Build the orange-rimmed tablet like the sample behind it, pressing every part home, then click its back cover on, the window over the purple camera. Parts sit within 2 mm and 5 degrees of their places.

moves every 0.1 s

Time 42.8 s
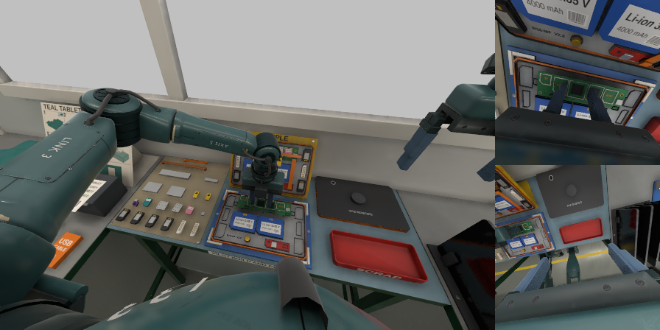C544 R580550304499600501598501479110e627514247 L510618335499600500598501479040e441537325 E512543

L500506500
L500504500
L500505500
L500505500
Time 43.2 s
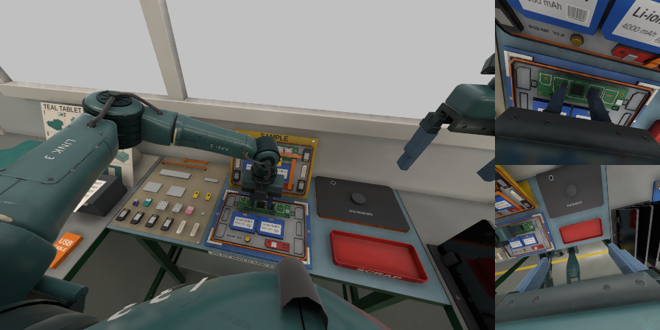C544 R580550304499600501598501479110e627514247 L510620335499600501598501479040e441538325 E512543

L500504500
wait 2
L500501500
L500500500500500500510
L500500500500500500503
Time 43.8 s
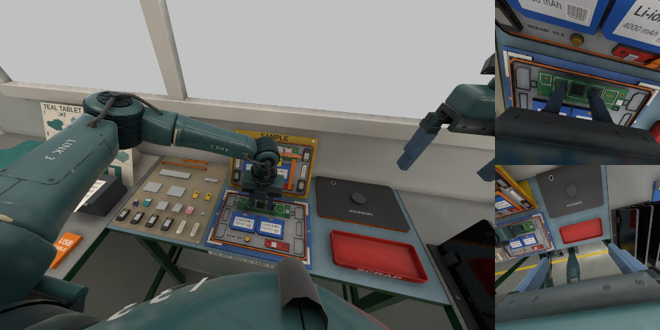C544 R580550304499600501598501479110e627514247 L510621334499600501598501479047e441538325 E512543

L500499500
L500494500
L497488500
L486485501502500500500
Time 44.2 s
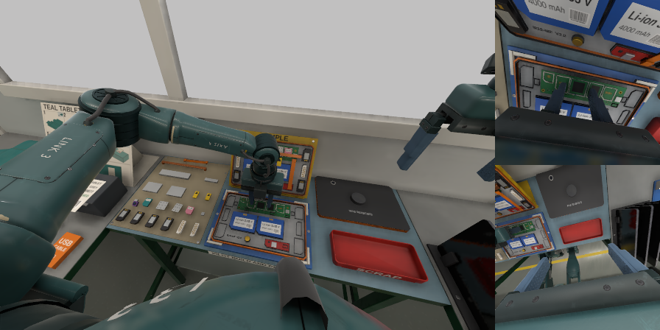C544 R580550304499600501598501479110e627514247 L509618334499600501598501479043e440537325 E512543

L473485501503500499481
L458488500504501499500e458484493
L448493500505501499500
L445497501507501499500
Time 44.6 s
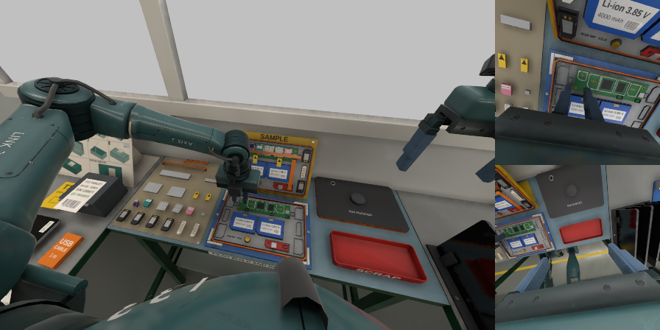C544 R580551304499600501598501479110e628514247 L491614335501600508598500478024e424532322 E512543

L444500501507501499500
L444500501507501498500
L444500500508501498500
L444500500508501499500
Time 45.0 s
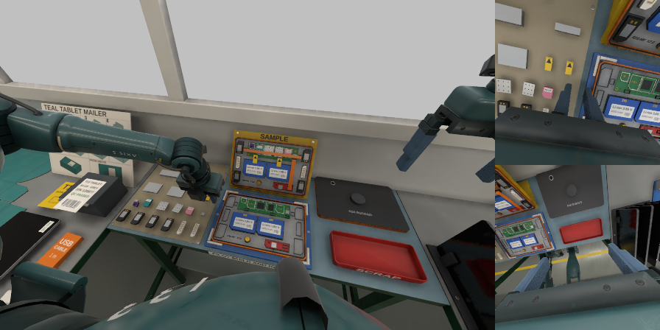C544 R580550304499600501598501479110e628514247 L467614335505598520597500477024e400531310 E512543

L444500501508501499500
L444500501508501499500
L444500501508502499500
L444500500508501498500
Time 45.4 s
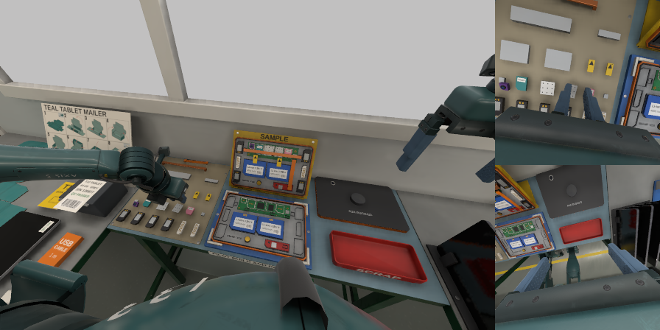C544 R580550304499600501598501479110e628514247 L444614335508595531597501474024e380534289 E512543

L444500501508501498500
L443501501507501499500
L444501501507501499500
L448503500506501499500
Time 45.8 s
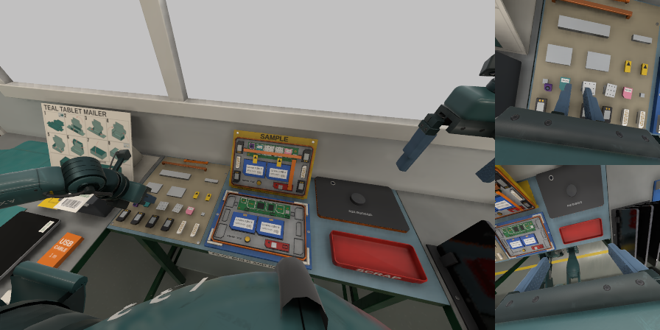C544 R580550304499600501598501479110e628514247 L421614335511591540596501473024e369538263 E512543

L454506500505501499500
L465509501503500499500
L476510501502500500500
L487510501502500500500
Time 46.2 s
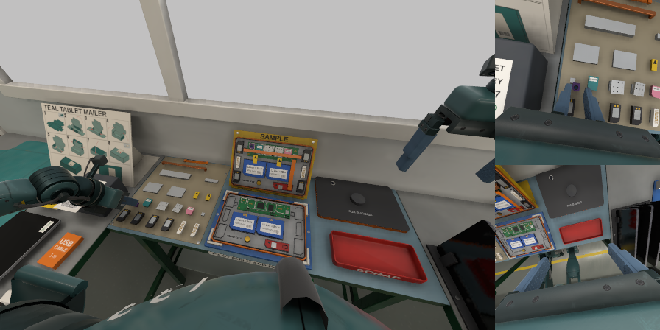C544 R580550304499600501598501479110e628514247 L407618335512589544596501472024e368539251 E512543

L495509500
L499506500
hold
hold
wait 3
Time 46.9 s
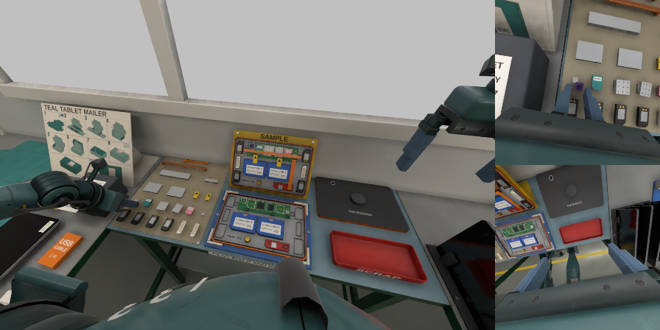C544 R580550304499600501598501479110e628514247 L407620335512588545596501472024e368539252 E512543

hold
L502501501493497501500
L504503502488494501500
L504504503491495501500
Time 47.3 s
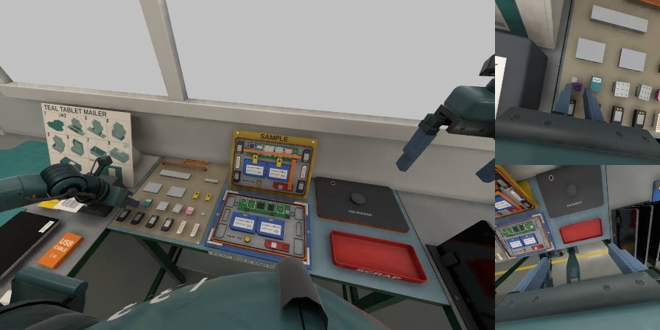C544 R580550304499600501598501479110e628514247 L408620336510592538597500476024e368538257 E512543

L501505502
L500506501
L500506502
L500505502
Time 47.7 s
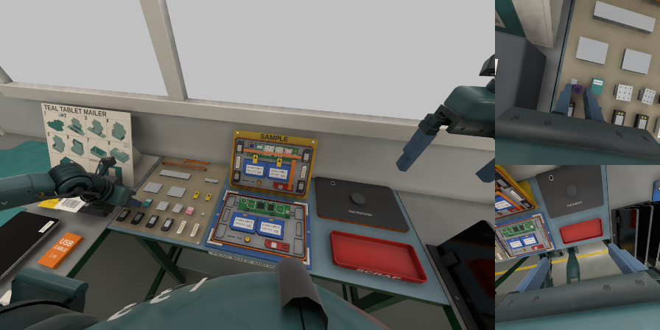C544 R580550304499600501598501479110e628514247 L408623337508593535598499478024e369538260 E512543

hold
hold
L501501500500500500488
hold
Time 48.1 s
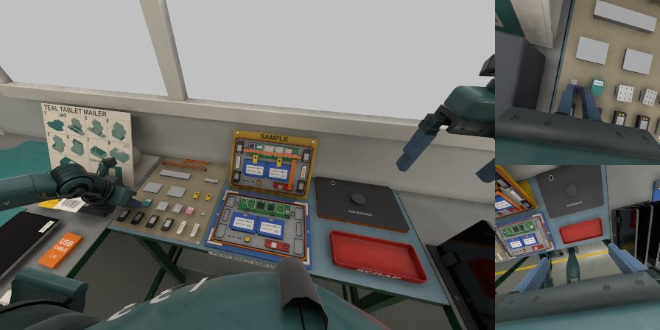C544 R580550304499600501598501479110e628514247 L408623337508593535598500478016e369538261 E512543

L500500500
hold
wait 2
L500496500
L502490500499500500500
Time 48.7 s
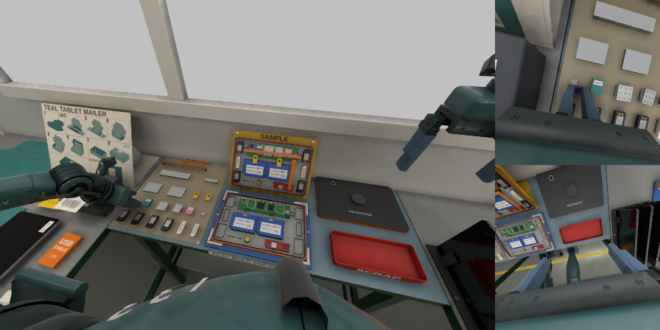C544 R580550304499600501598501479110e628514247 L408622337508593535598499478015e369538260 E512543

L509483500498500501500
L519480501498500501500
L535482501496500501500
L548487501495500501500
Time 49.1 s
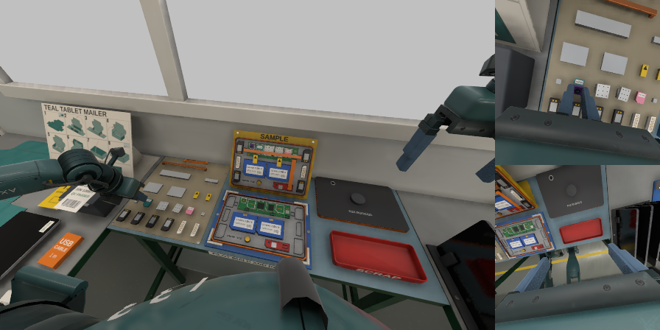C544 R580550304499600501598501479110e628514247 L419615337507595531598500478015e369538264 E512543

L555493502494500501500
L556498502494500501500
L556500502493500501500e527493557
Re500498500 L555501501493500501500e533492556
